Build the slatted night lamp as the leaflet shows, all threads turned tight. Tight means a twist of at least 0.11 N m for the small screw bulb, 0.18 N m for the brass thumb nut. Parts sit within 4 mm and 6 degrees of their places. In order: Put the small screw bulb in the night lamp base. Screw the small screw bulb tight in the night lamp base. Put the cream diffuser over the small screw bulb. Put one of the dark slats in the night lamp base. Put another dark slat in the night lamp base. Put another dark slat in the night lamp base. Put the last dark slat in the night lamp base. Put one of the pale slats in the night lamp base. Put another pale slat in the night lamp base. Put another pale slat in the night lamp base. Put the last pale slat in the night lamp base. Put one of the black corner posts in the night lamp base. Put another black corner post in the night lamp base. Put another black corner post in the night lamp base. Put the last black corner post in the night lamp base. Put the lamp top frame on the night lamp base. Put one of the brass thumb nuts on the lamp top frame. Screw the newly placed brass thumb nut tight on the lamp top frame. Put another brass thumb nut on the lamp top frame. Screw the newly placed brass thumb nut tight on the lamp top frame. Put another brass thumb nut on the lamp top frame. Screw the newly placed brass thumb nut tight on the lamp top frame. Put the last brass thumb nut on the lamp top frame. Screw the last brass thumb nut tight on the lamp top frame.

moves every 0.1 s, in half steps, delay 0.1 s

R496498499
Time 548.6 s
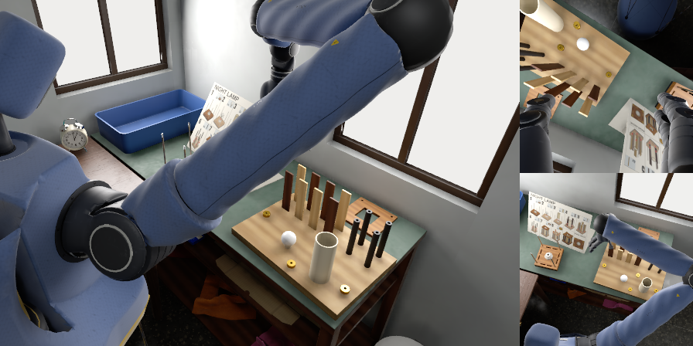C534 R520636493500600500406500534152t500408677i515590678m485590678e551532388

R497496497
R499490499e504498499
R497482500e503490500
R496476499e504482501
R496472499e506478500
R499466499e506472500
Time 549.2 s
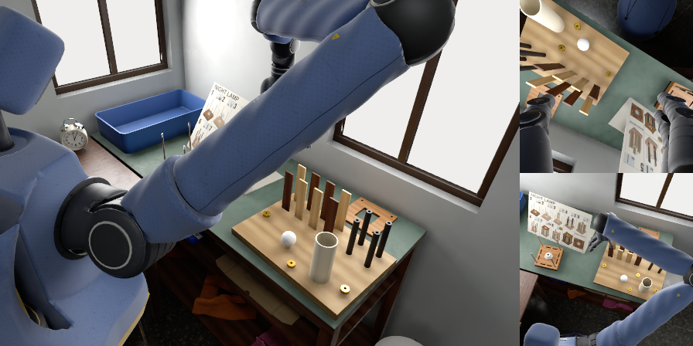C534 R520633493500600500406500534152t500408677i515590678m485590678e551530388

R499460499e506468500
R496454499e503462500
R496448499e501458499
R496444499e500456497
R499446499e501458499
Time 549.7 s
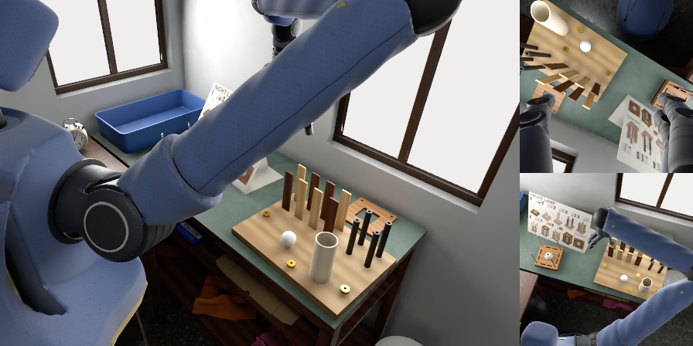C534 R520622493500600500406500534152t500408677i515590678m485590678e551519388

R499454499e503462500
R497458500e504464501
R497458500e504464501
R496456499e504464499
R496458499e504464499
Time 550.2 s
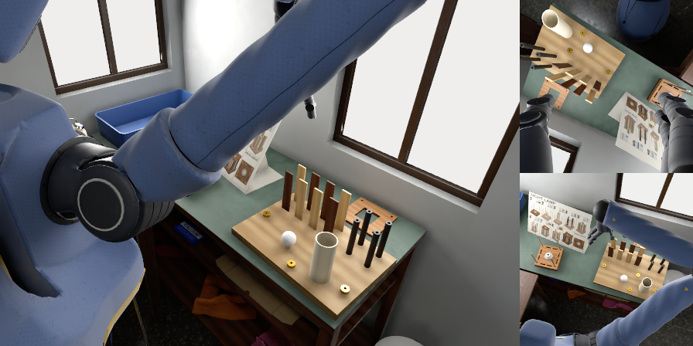C534 R520610493500600500406500534152t500408677i515590678m485590678e550507388

R497456497e504464499
R497456497e506464500
R496456499e504464501
R497456500e504462501
R497454500e503462500
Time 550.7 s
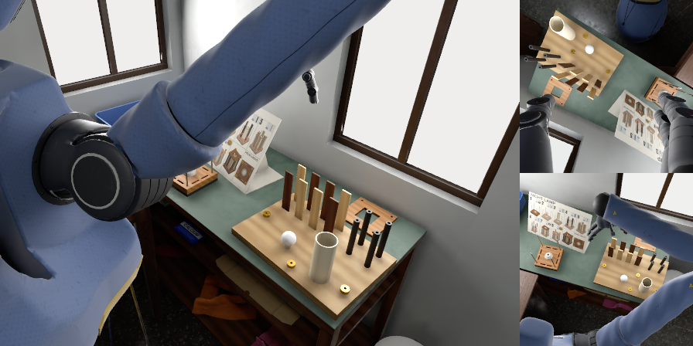C534 R520599493500600500406500534152t500408677i515590678m485590678e550496388

R496456499e504464499
R496456499e504464499
R497458497e506464500
R497454497e503462500
R496458499e504464501
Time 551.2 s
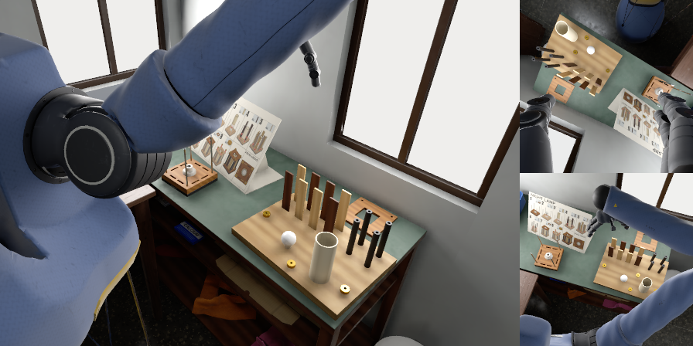C534 R520587493500600500406500534152t500408677i515590678m485590678e550485388

R497458500e504464501
R497456500e506462500
R496454499e504462499
R496456499e504464499
R497458497e504466499
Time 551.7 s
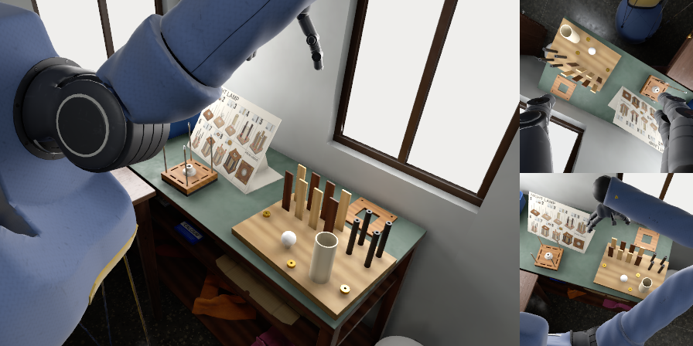C534 R520576493500600500406500534152t500408677i515590678m485590678e550473388

R497458497e506466500
R496456499e506464500
R496456499e503462500
R496456499e503462500
R496454499e504462499
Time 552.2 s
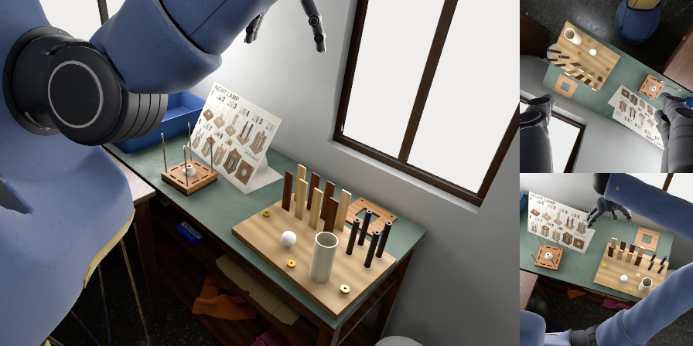C534 R520564493500600500406500534152t500408677i515590678m485590678e550460388

R496456499e506464500
R496456499e506464500
R496456499e504464499
R496456499e504464499
R497458497e506466500
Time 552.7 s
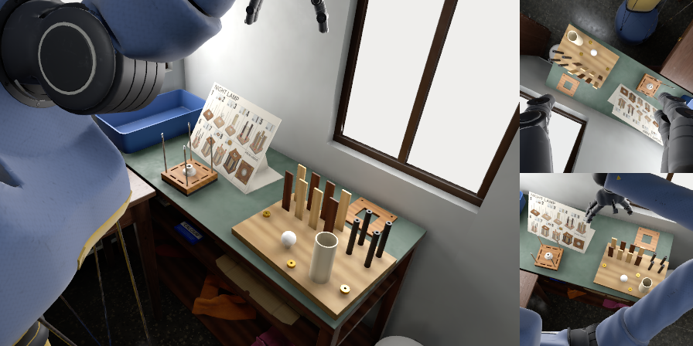C534 R520553493500600500406500534152t500408677i515590678m485590678e550451388

R497456497e504462499
R496454499e503462500
R496456499e504464501
R496462499e507466502
R496468499e508468503
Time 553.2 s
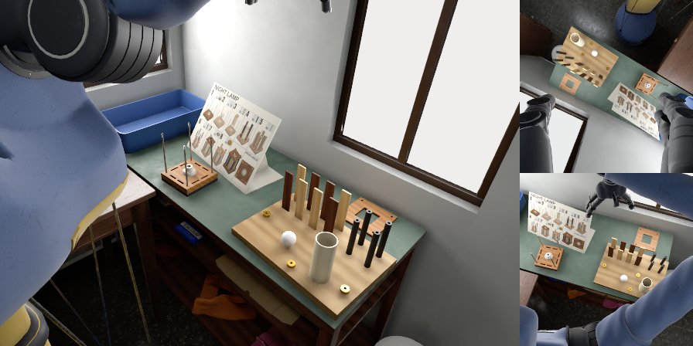C534 R520542493500600500406500534152t500408677i515590678m485590678e550439388

R496472499e508476503
R496478499e506484500
R497486497e504494499
hold
R496494499
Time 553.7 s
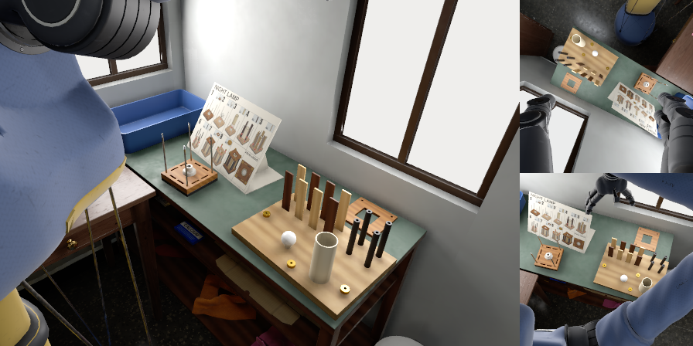C534 R520536493500600500406500534152t500408677i515590678m485590678e551433388

hold
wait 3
R497496497
R499496496
R501496496
R503496494501502499500
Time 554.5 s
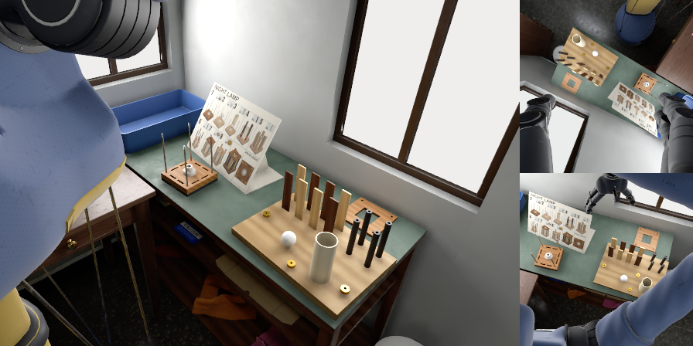C534 R521536493500600500406500534152t500408677i515590678m485590678e551432388

R506494494503502500500
R509494492
R510494490501502501500e506506483
R510494490503504500500e505504482
R512494489e507508479
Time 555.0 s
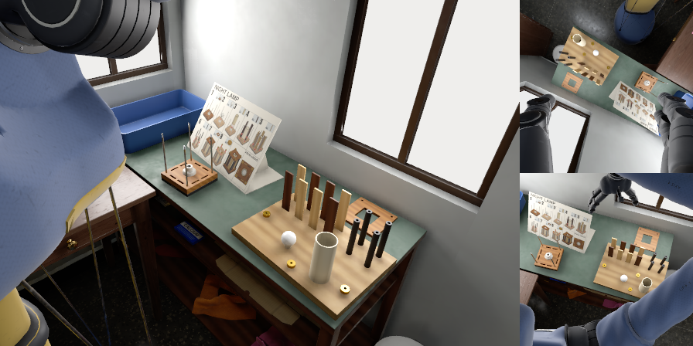C534 R523536492499600501407499535152t500408677i515590678m485590678e552434384

R516494488503502500500e509510478
R519494488503504500500e510512473
R519494485503504500500e512512472
R520494483504504501500e510514470
R522494482504504501500e512514469
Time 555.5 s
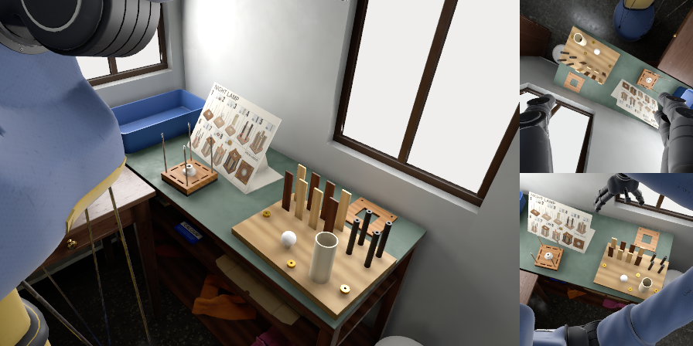C534 R529535488499600505408497539152t500408677i515590678m485590678e554436376

R523496481504504501500e513518468
R523496481504504501500e512518466
R523498481504506501500e511518465
R523498481504506501500e512520463
R526498478504504501500e513522462
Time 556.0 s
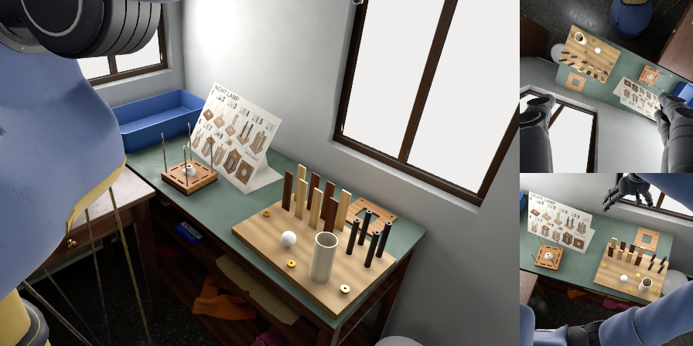C534 R537535484496600509410493543152t500408677i515590678m485590678e557440366

R526500478504504501500e515524461
R526500478506504503500e515528461
R526504475504504504500e513530459
R526504475504506504500e513532459
R524506476506506503500e515532458
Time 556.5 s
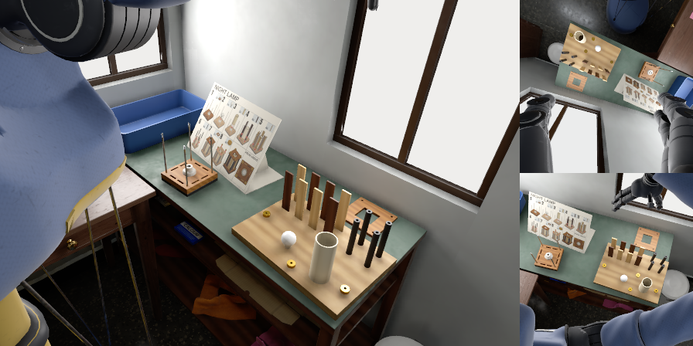C534 R544536478494599513412488545152t500408677i515590678m485590678e559445357

R523508478506504503500e516534459
R522510476506504503500e515538461
R522512476506504506500e515542461
R520512478506504506500e515544461
R519516479506502506500e518546464
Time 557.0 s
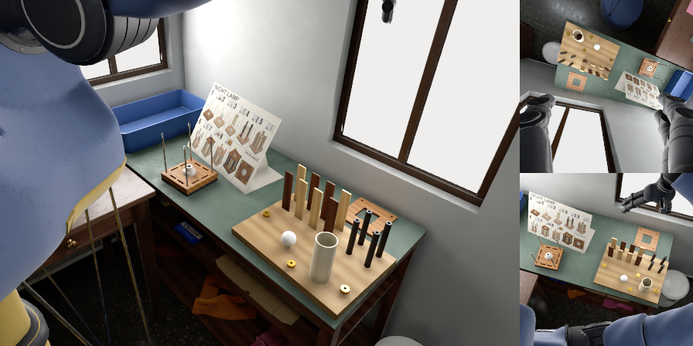C534 R552539472490598519414482548152t500408677i515590678m485590678e563454346

R517518481507502504500e516548465
R514520483507502504500e516550465
R512522483506502506500e518554469
R510524485506502506500e517556472
R509526489506502506500e516556473
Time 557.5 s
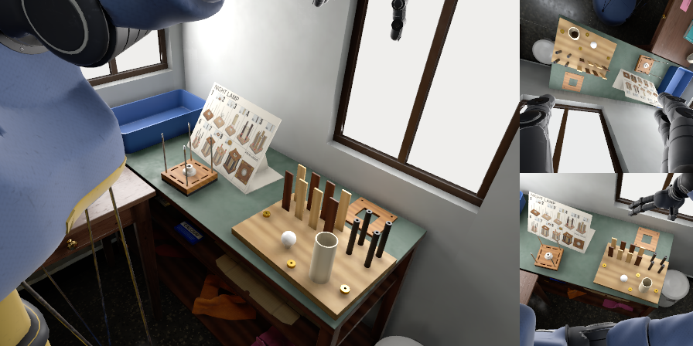C534 R557545468484595525417473549152t500408677i515590678m485590678e567467336

R506528492507500507500e516558476
R503528494507498507500
R500530497506498506500
R497532500506498506500
R496532501507498507500
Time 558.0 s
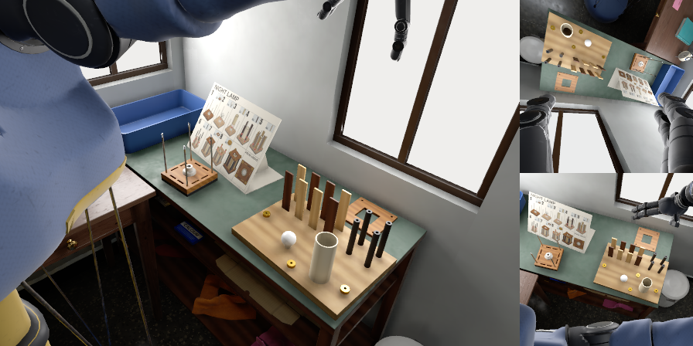C534 R559554466477592531419465546152t500408677i515590678m485590678e571481330

R493534504507498507500e516568490
R491538506506498506500e516566496
R490540510503496506500e517560503
R487542512503494506500e517558509
R486546514503494506500e515558507
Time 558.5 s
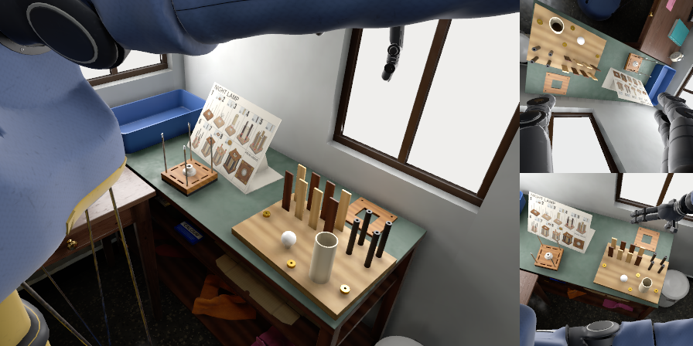C534 R558565468470589535420456541152t500408677i515590678m485590678e577502330

R486546514504496504500e511556509
R483548514503494503500e511550512
R480550517503494503500e510546519
R477552519503494503500e510546521
R474550522501492501500e511540523
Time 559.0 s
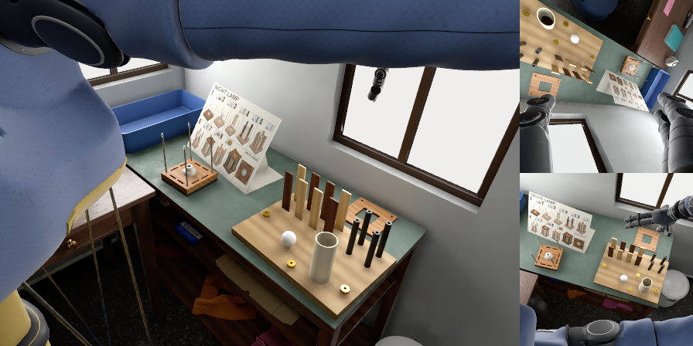C534 R554578472464586535420452536152t500408677i515590678m485590678e580515333

R471554525501490501500e514544531
R468554525499490501500
R470544524500490500500
R464546523500490500500
R463544525501488499500
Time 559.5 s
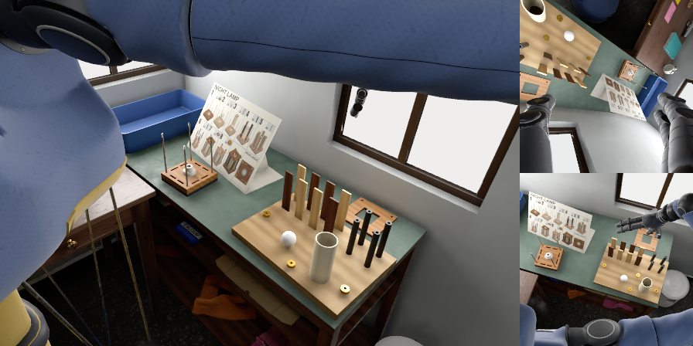C534 R547593479459586532418450529152t500408677i515590678m485590678e583527343

R463542528501488499500e511526540
R461540529500488497500e508514540
R457540530500486497500e509516550
R450544534500484497500e510520560
R454538533500484494500e507518557
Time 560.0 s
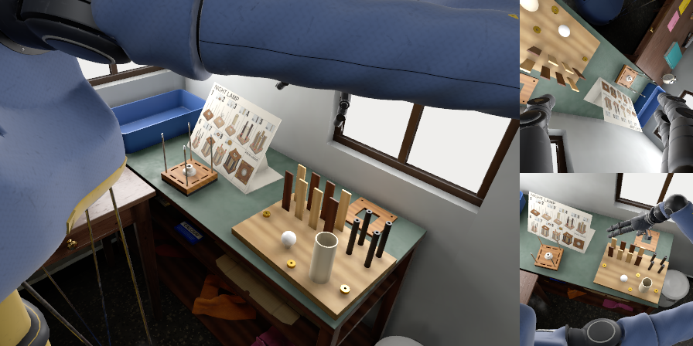C534 R538604486457586528415451519152t500408677i515590678m485590678e585535354

R459532526500486494500e505518548
R460528522500486494500e505508548
R463526522500486494500e503506547
R463524522500486494500e503506552
R464526521499486493500e502502551
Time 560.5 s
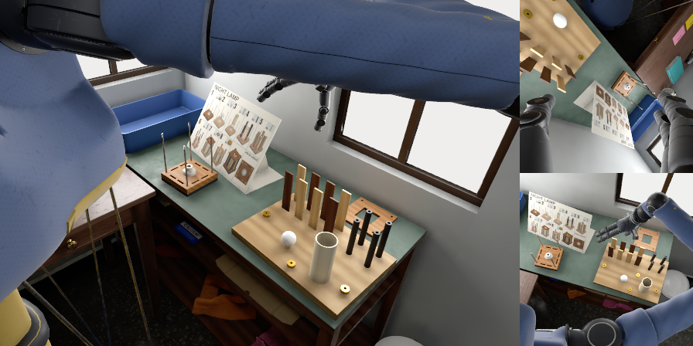C534 R528614494457588521411455507152t500408677i515590678m485590678e587539370

R467522521500486492500e502498554
R469520519500486492500e501496550
R471518516500486492500e499496548
R474516517499486490500e499488548
R476516515499486490500e498490547
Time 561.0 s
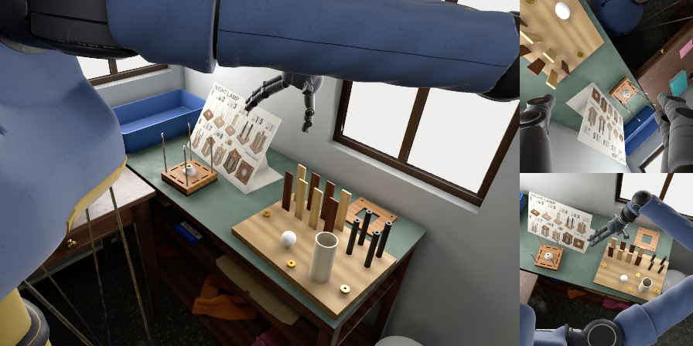C534 R519622500462591514408462493152t500408677i515590678m485590678e587538387

R477514514499486490500e498490547
R480512511499488490500e496484542
R483512511500488489500e496484540
R486508511500488489500e496478542
R489512508499488490500e496480542
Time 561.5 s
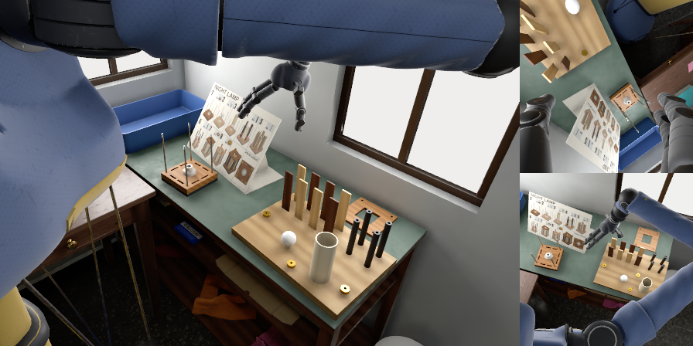C534 R515627504469595509406471482152t500408677i515590678m485590678e586533400

R490506510499488490500e495478541
R491506508499488490500e495478538
R494506506500490489500e497480534
R497504506500490489500
R497502506499490490500
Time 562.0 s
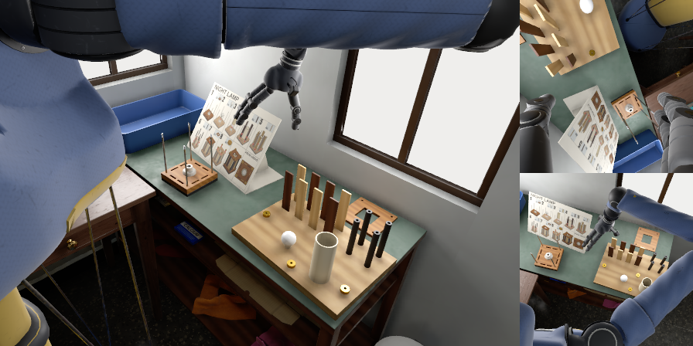C534 R514629506477597505406480472152t500408677i515590678m485590678e584527409

R499504504497490489500
R500500506499492490500
R501500504499492490500e494454525
R503500503499492490500
R506496503499492490500e493462521
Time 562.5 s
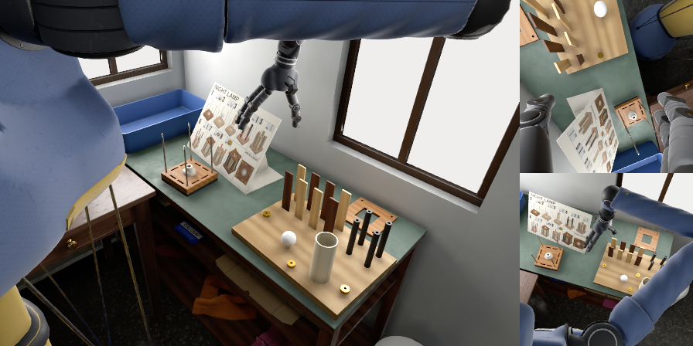C534 R515631508484599503407486465152t500408677i515590678m485590678e583524416

R504496501499494490500
R504496501500494492500e493478518
R504496501500494492500
R504498501499494493500e496484513
R503500500499496493500
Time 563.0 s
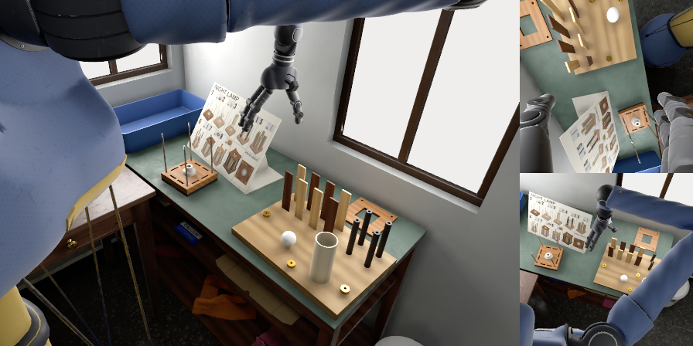C534 R517630509493600501409494459152t500408677i515590678m485590678e581516421

R504494501500496494500e496488507
R504494501500496494500
R503496500499498496500
R503496500499498496500e496490510
R503496500499498496500e496488510
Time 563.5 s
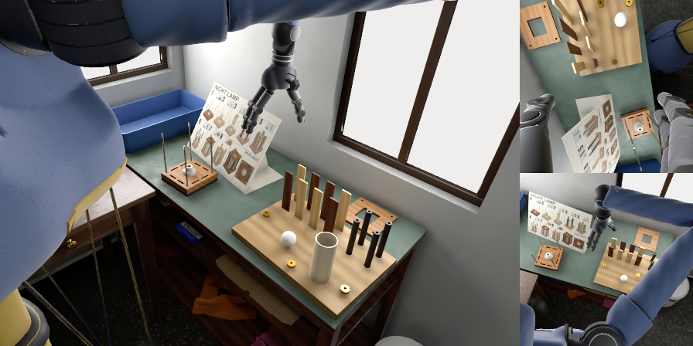C534 R519631509498600500410498456152t500408677i515590678m485590678e579512425

R500496500500498497500e497496506
R499498499500498497500
hold
hold
hold
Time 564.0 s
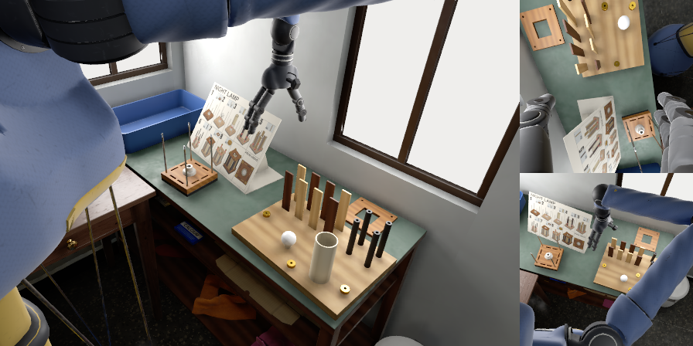C534 R520630509500600500411500454152t500408677i515590678m485590678e579511426

hold
hold
R496494499
R494494497
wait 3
B500500492
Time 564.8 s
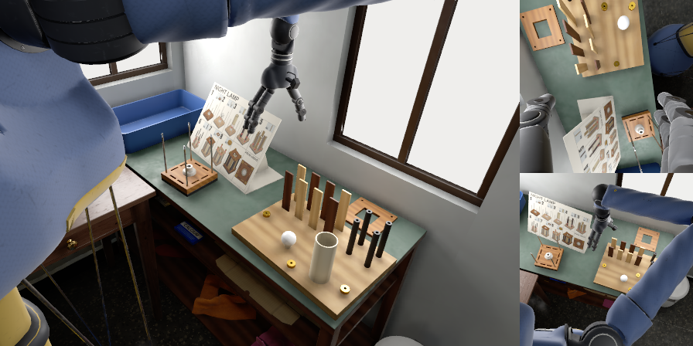C534 R520630509500600500411500454152t500408677i515590678m485590678e579511426

B500500476
R497496497 B500500459
B500500447
B500500442
B500500444
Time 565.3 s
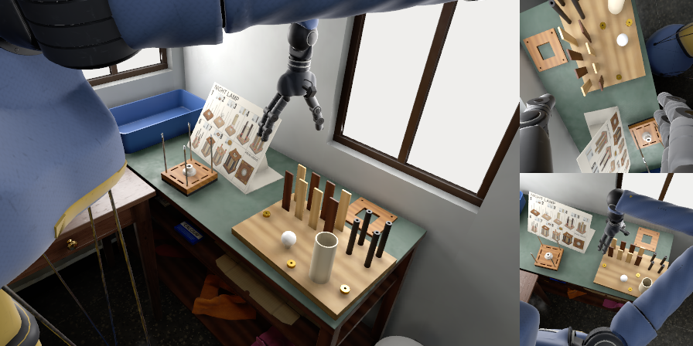C534 R536630490500600500406500467152t500408677i515590678m485590678e583511395

B500500453
B500500468
B500500485
hold
hold
